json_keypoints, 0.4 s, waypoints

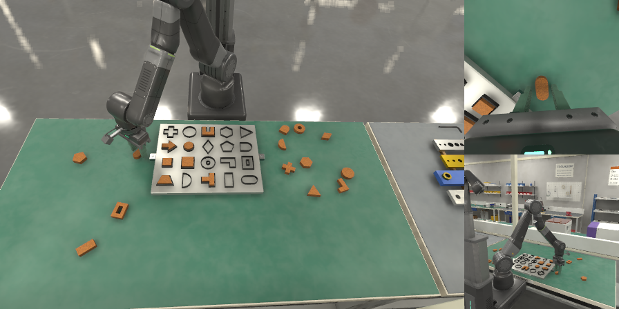R 380 -298 24, 0 0 -100, -61 -80 0, 40. Base. Camera 1004 -47 853, -59 9 -80, 6 100 7
{"arm": {"points": [380.3, -298.2, 143.7, 398.0, -273.9, 23.7, 361.6, -321.8, 23.7]}, "base": [0.0, 0.0, 0.000]}

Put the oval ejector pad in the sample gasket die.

{"arm": {"points": [379.9, -298.5, 138.9, 397.8, -274.3, 18.9, 361.4, -322.1, 18.9]}}
